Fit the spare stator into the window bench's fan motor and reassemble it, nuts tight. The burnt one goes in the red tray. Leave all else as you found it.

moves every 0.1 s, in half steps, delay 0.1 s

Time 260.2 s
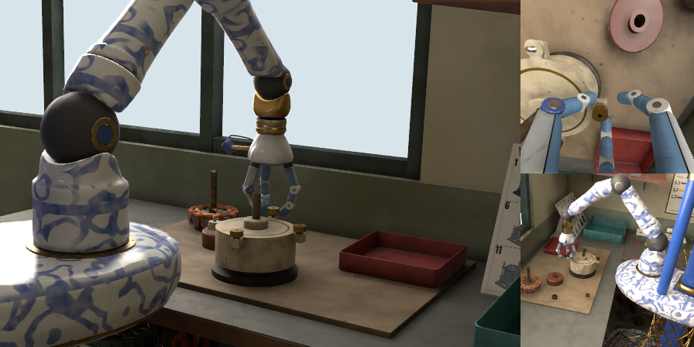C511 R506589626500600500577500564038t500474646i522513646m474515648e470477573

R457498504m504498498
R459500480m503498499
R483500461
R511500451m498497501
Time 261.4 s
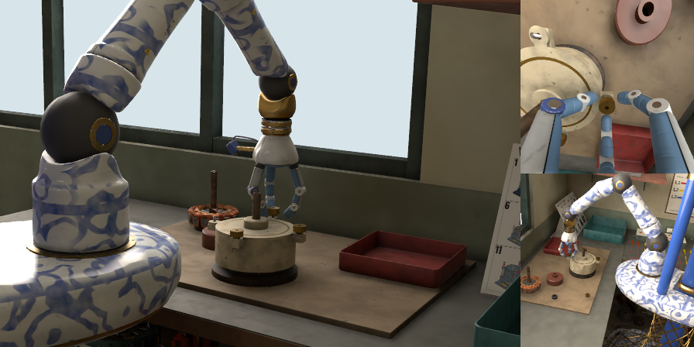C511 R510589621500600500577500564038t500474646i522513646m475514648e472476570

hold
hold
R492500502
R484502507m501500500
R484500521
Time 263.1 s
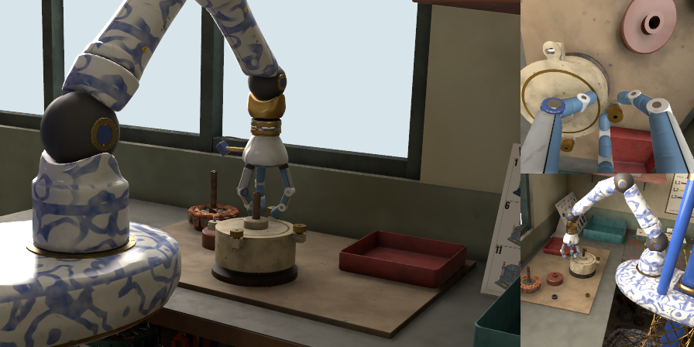C511 R506589620500600500577500564037t500474646i522513646m474511647e470475570

R500500534m502502500
R482500533m505501499
R468500526m505500499
R457500504m504499499
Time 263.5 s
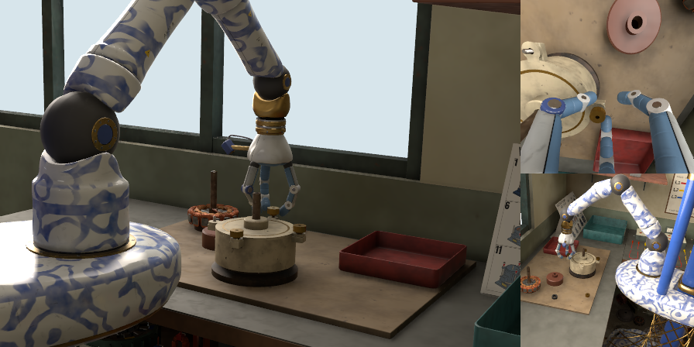C511 R505589627500600500577500564038t500474646i522513646m475515647e469477574

R460498478m503498499
R483498461
R510500453m498496500
R532502463m493499502
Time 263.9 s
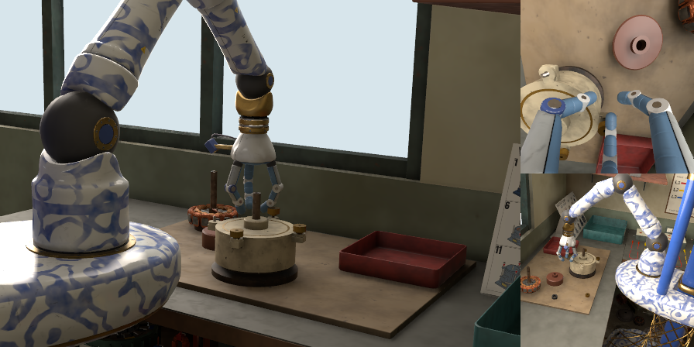C511 R498588623501600500576499564031t500474646i522513646m487513643e466473570

R541504479m487501504
R540506502m486506506
R533504518m489508505
R516500529m494506502
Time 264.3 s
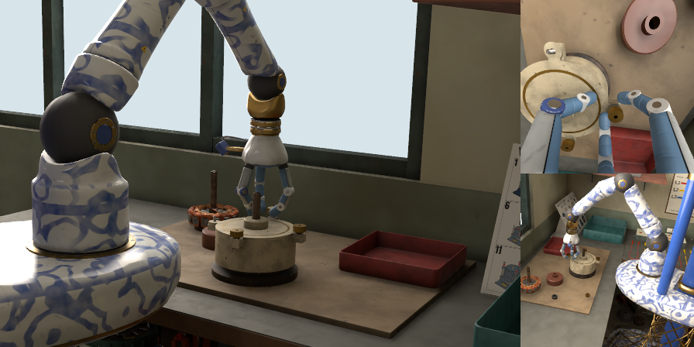C511 R506589620500600500577500564037t500474646i522513646m475510647e470475570

R500498534m501503500
R482500533m504500499
R468500526m505499498
R457500504m504498498
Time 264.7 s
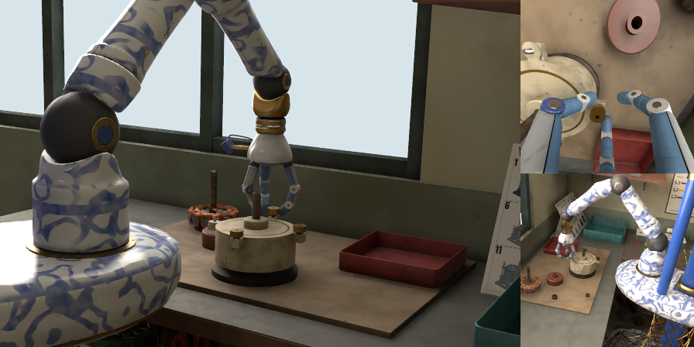C511 R505589627500600500577500564038t500474646i522513646m474515648e469477574

R460500478m503498499
R481500460
R511500451m498497501
R533502461m493499502
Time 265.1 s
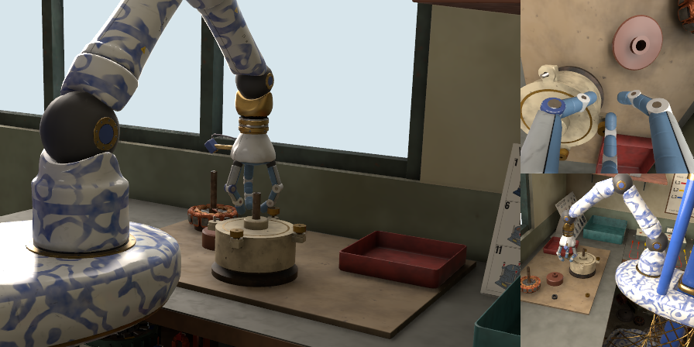C511 R498588623501600500576499564031t500474646i522513646m487513644e466473570

R543504480m487502504
R542504503m486507505
R533504518m490508504
R516502529m495506502
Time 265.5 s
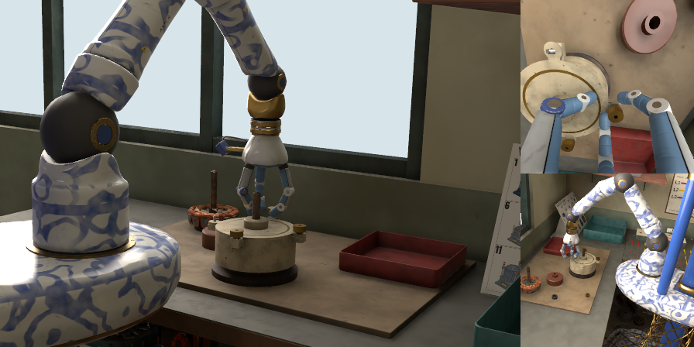C511 R506589620500600500577500564037t500474646i522513646m475511647e470475570

R500500534m501502500
R482498533m504500499
R468498526m505499499
R457500504
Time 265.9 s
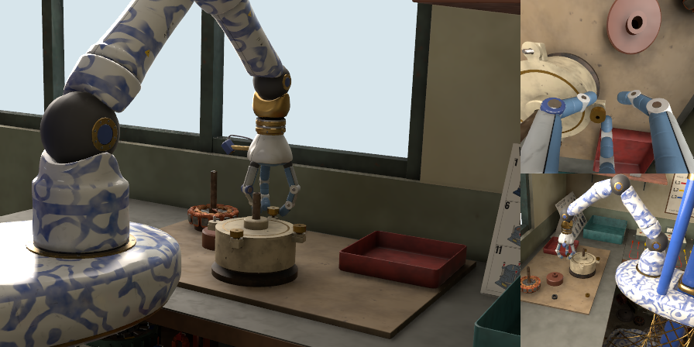C511 R505589627500600500577500564038t500474646i522513646m475515647e469477574

R459500480m503498499
R481498460m501497499
R511500451m498496500
R535502462m493499502
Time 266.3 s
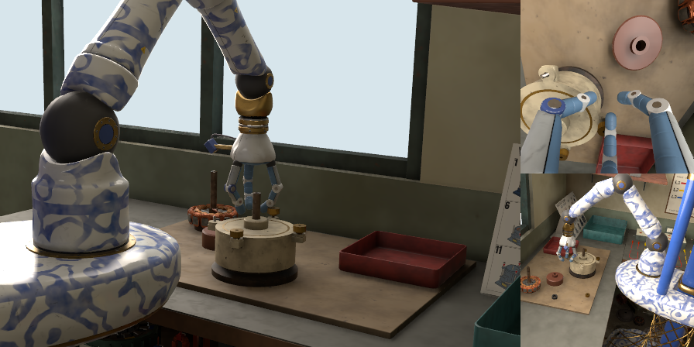C511 R498588623501600500577499564031t500474646i522513646m486512644e466473570

R542504482m488502504
R539504503m488507505
R534502517m492507503
R529502509m496505502
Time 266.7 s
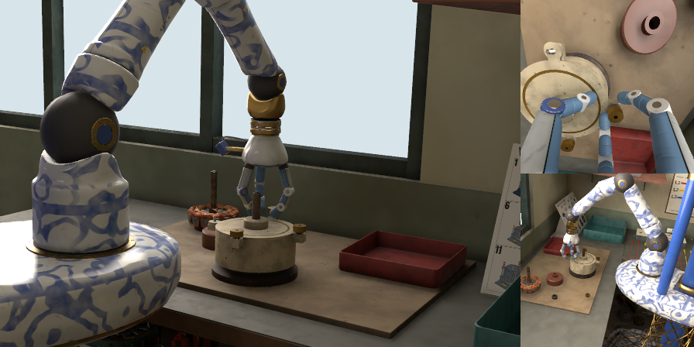C511 R506589620500600500577500564037t500474646i522513646m474510647e470475570

R524500497m501503500
R515500494m504500499
hold
Rm503499499
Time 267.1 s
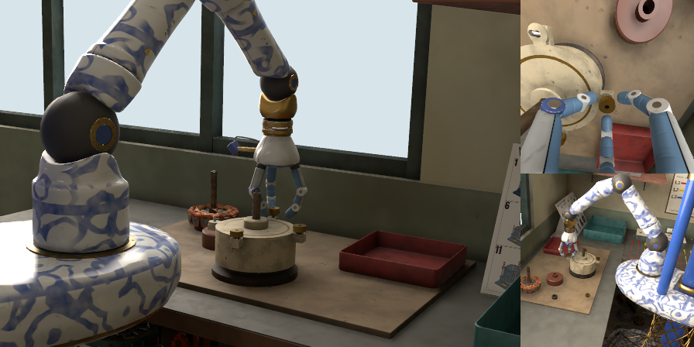C511 R510589621500600500577500564037t500474646i522513646m475514647e472476570

hold
R498498499
R492498502
R486500508
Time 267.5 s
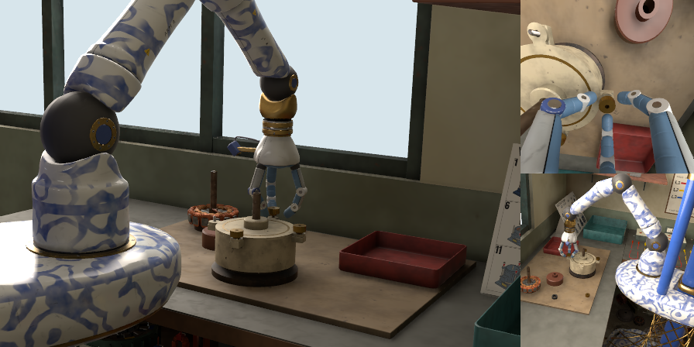C511 R509589621500600500577500564036t500474646i522513646m477513647e471476570

R484500521
R485500531
R479500534
R467500527
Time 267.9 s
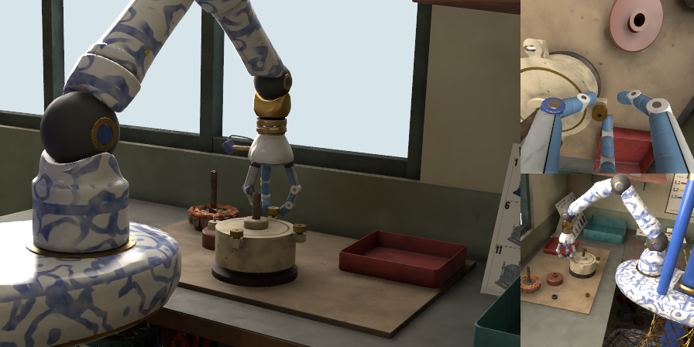C511 R506589627500600500577500564037t500474646i522513646m477514647e470477573

R457500504m501498500
R459498480m501499500
R483498461
R510500453m497497500
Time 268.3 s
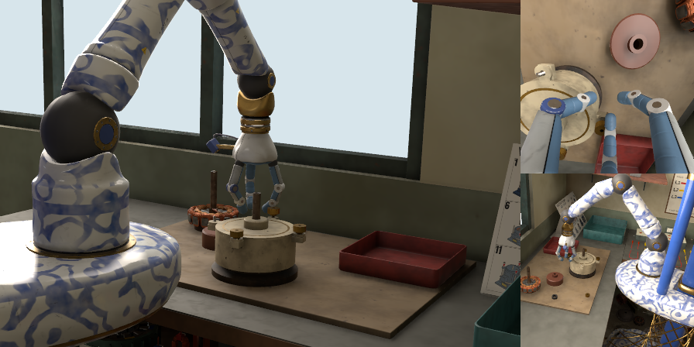C511 R498588625501600500577499564032t500474646i522513646m485514645e466474571

R532504463m492499502
R541504479m487502504
R541504500m486507505
R533502518m490508504
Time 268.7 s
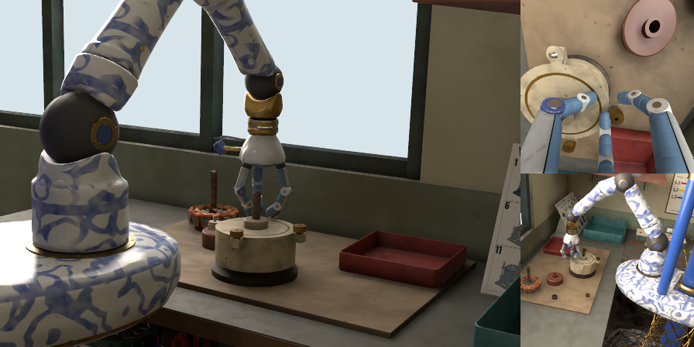C511 R505588620500600500577500564036t500474646i522513646m476509646e469474569

R516502529
R500500534m501502500
R482500533m505499499
R468500526
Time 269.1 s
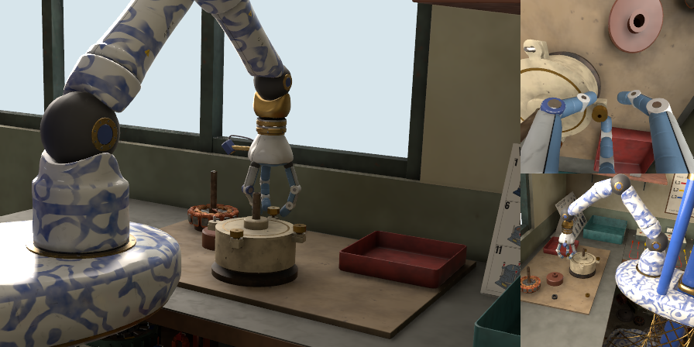C511 R506589627500600500577500564039t500474646i522513646m474515648e470477573

R460500503m504498499
R460498478m503498499
R481498460
R508500452m498496500
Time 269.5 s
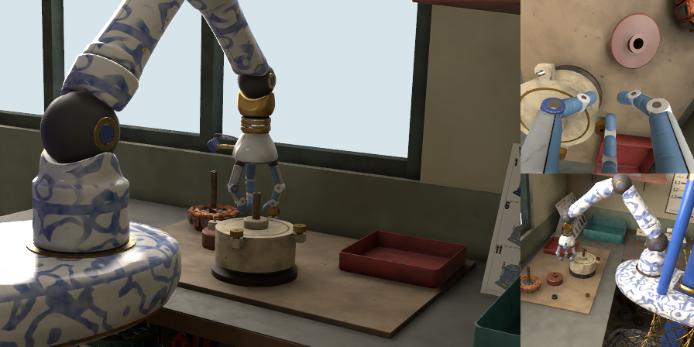C511 R498588625500600500577499564032t500474646i522513646m485514645e466474571

R534502464m493499501
R542504482m489502503
R540504502m489507504
R532502517m492507503
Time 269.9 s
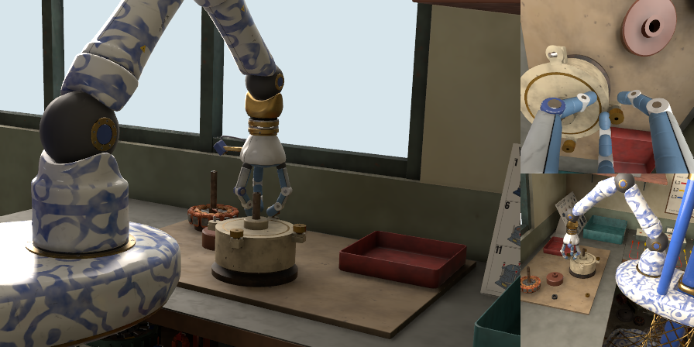C511 R505589620500600500577500564036t500474646i522513646m476509646e469474569

R516500529m496505502
R501500535m500503501
R482500533m504501500
R468500526m505499499
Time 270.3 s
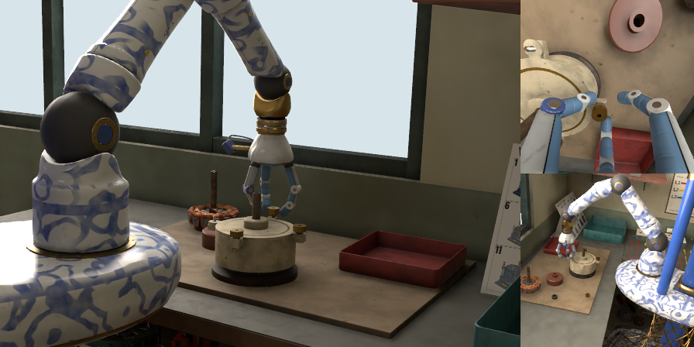C511 R506589627500600500577500564039t500474646i522513646m474515648e470477573

R457500504
R459500480
R483498461
R511500451m497497500
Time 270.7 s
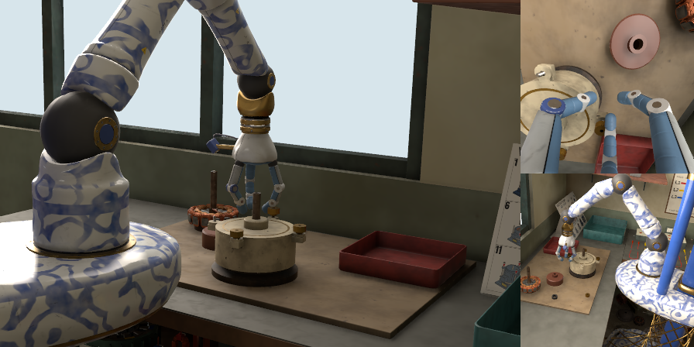C511 R498588625501600500576499564032t500474646i522513646m485515645e466474572

R533502461
R541504479m487502504
R542506503m486507505
R532504520m490508504
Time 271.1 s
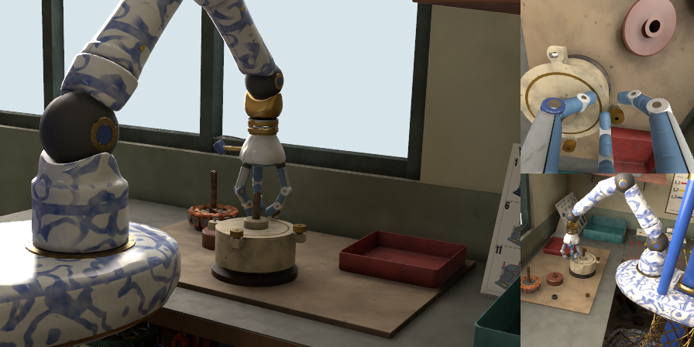C511 R505589620500600500577500564036t500474646i522513646m476509646e469474569

R516502529m495505502
R500500532m501502500
R483498532m505500499
R467498527m505499499
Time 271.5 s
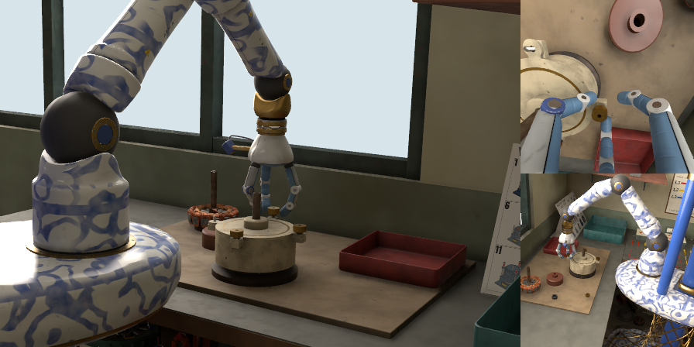C511 R506589627500600500577500564039t500474646i522513646m474515647e470477573

R457500504m504498499
R459500480
R483498461
R510500453m497497500
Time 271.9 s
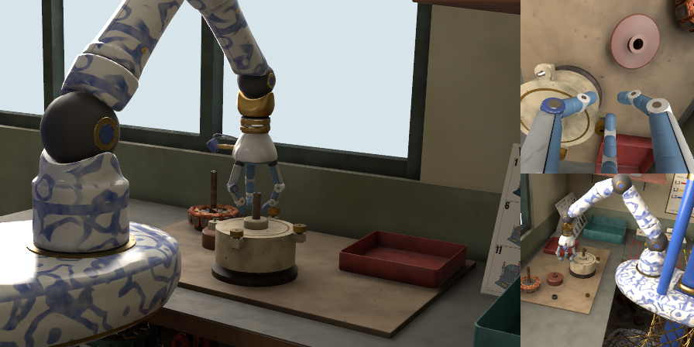C511 R498588625500600500577499564032t500474646i522513646m485514645e466474572

R532502463m493499502
R541504479m489502504
R542504503m488507505
R535502515m492507503
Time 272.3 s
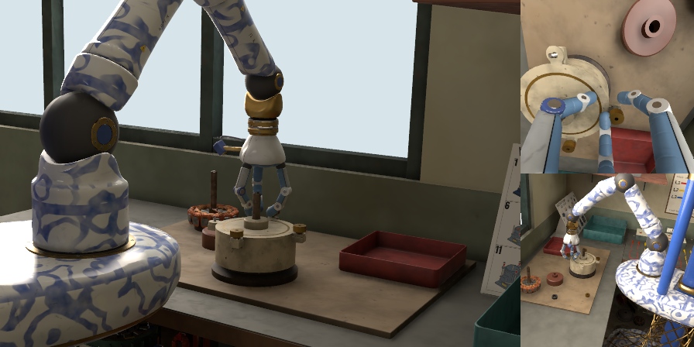C511 R505588620500600500577500564036t500474646i522513646m475509647e469474570

R528502511m496505502
R523500499m501502500
R515500494m504500499
hold
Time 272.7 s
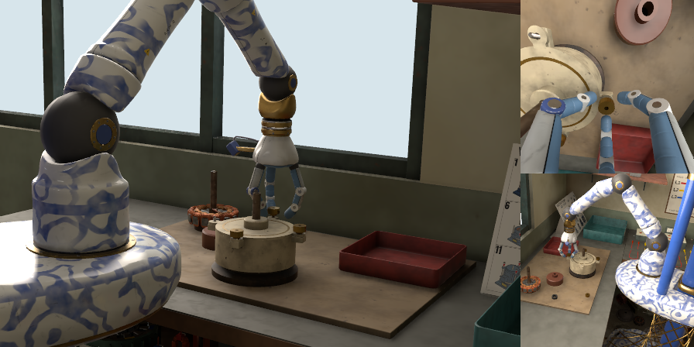C511 R510589621500600500577500564038t500474646i522513646m474514648e471476570

Rm503499499
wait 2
R492498502m501500500
R484498507
R485500519
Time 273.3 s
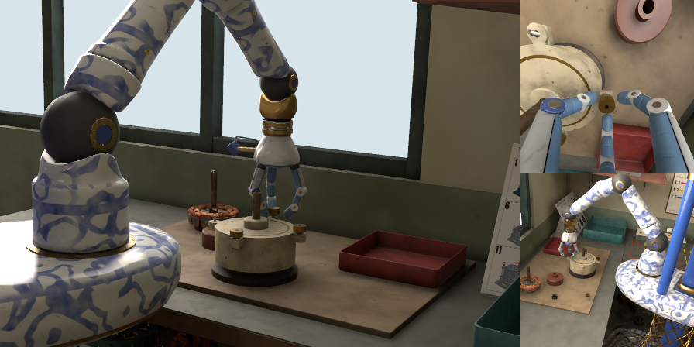C511 R509589621500600500577500564036t500474646i522513646m477513647e471475571

R485502531
R479500534
R467500527
R457500504
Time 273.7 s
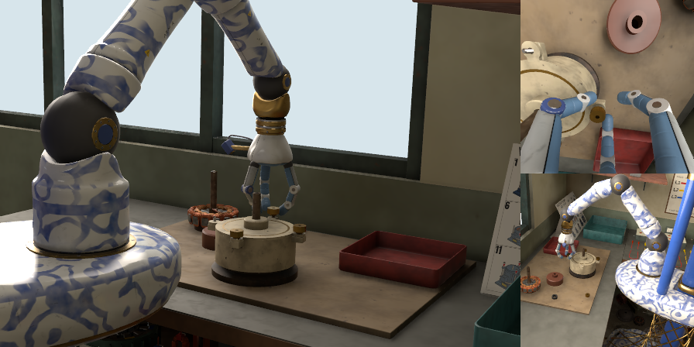C511 R505589627500600500577500564036t500474646i522513646m477514647e469477574

R459500480
R481498460
R510500453m497497500
R533502461m492499502
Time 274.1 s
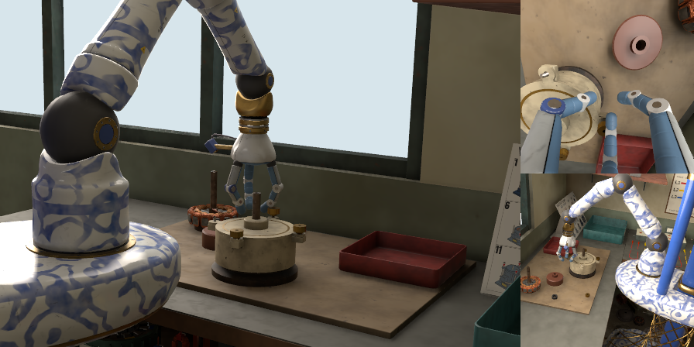C511 R498588623501600500576499564031t500474646i522513646m487513644e466473570

R541504479m487501504
R540504502m485506505
R533502518m489507504
R517502528
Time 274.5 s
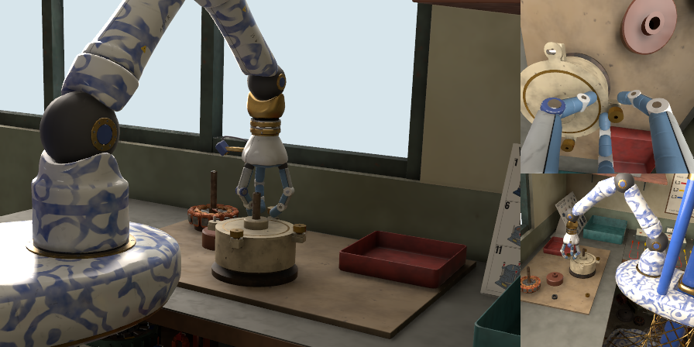C511 R506589620500600500577500564037t500474646i522513646m474510647e470475570

R502500533m501502500
R482500533m505500499
R467500527m506499499
R457500504
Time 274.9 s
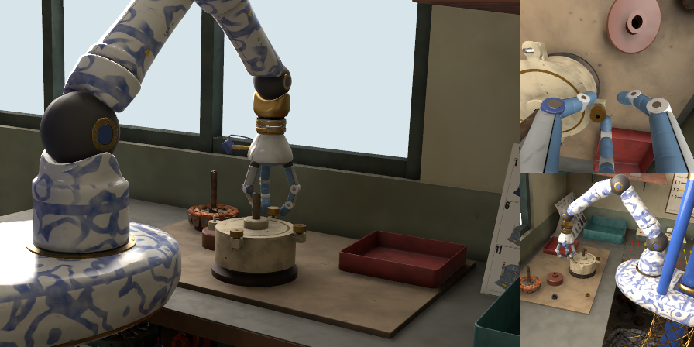C511 R505589627500600500577500564038t500474646i522513646m474515648e469477574

R460498478m503498499
R483498461
R510500453m498497500
R532502463m493499502
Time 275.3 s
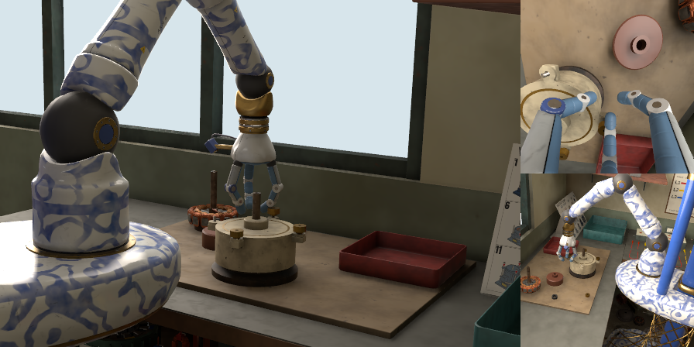C511 R498588623501600500577499564031t500474646i522513646m486512644e466473570

R541504479m489502503
R540504502m489506504
R532502520m492507503
R516500529
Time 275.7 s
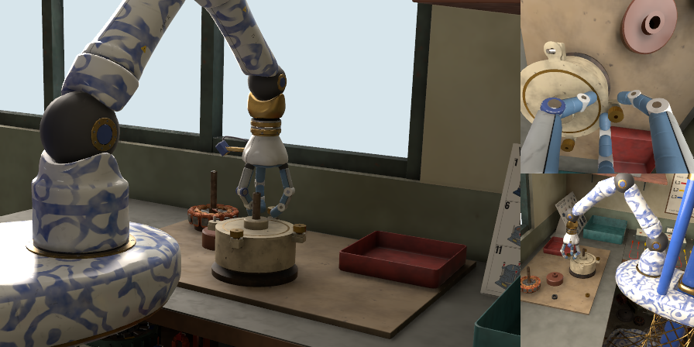C511 R506589620500600500577500564037t500474646i522513646m475511647e470475570

R500500534m499503501
R482500533m503500499
R468500526m504499499
R458500502m504498499
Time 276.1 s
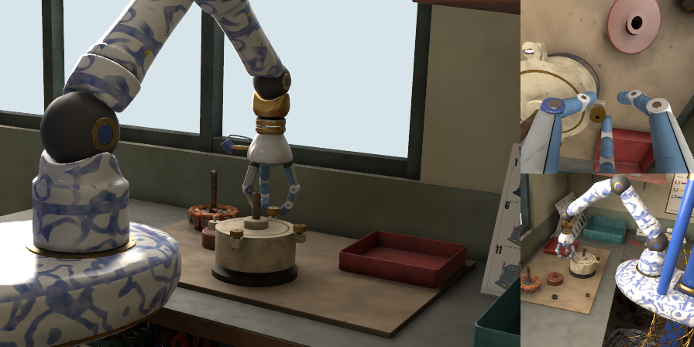C511 R505589627500600500577500564038t500474646i522513646m474515647e469477574

R457500479m503498499
R481498460
R510500453m498496500
R534502464m493499502
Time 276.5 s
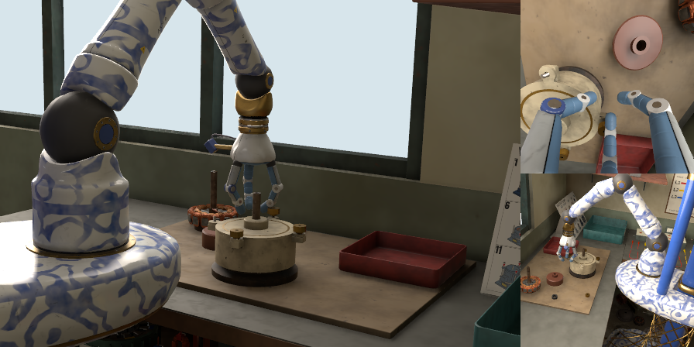C511 R498588623501600500577499564031t500474646i522513646m486512644e466473570

R543504480m489502504
R540504502m489507505
R532502517m492507503
R516500529
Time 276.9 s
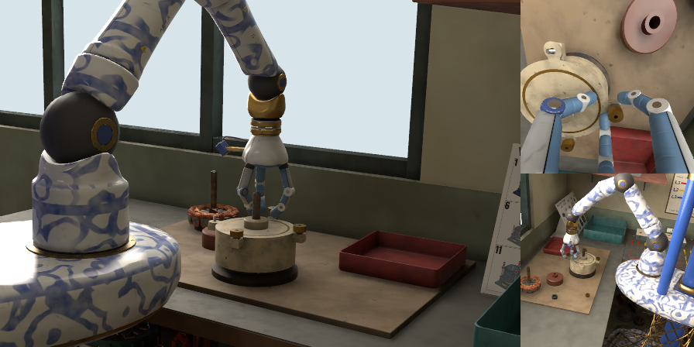C511 R506589620500600500577500564037t500474646i522513646m475511647e470475570

R501500535m500503500
R482500533m503500499
R468500526m504499499
R457500504m504498499
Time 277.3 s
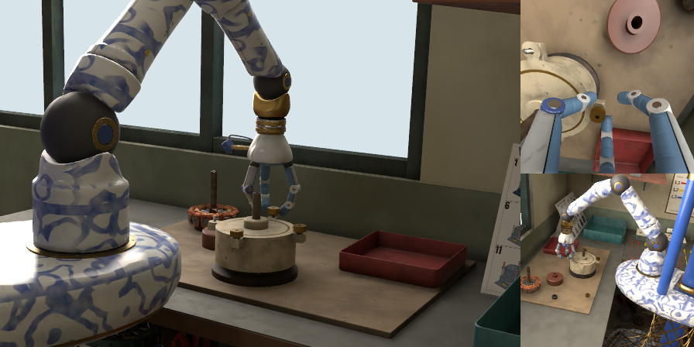C511 R505589627500600500577500564038t500474646i522513646m475515647e469477574

R457500479
R481498460
R511500451m498497500
R535502462m493499502
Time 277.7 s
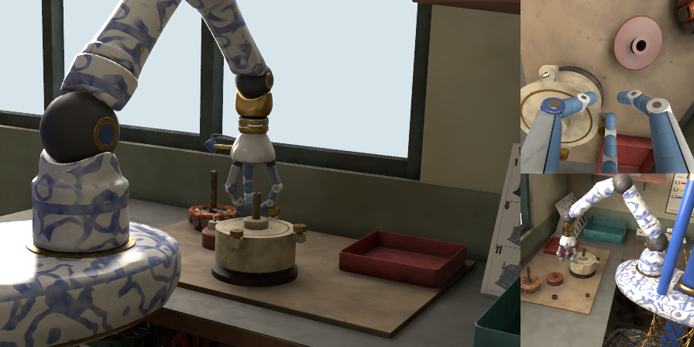C511 R498588623501600500576499564031t500474646i522513646m486512644e466473570

R543504480m488501504
R540504502m487507505
R534504517m490508504
R528502511m495506502
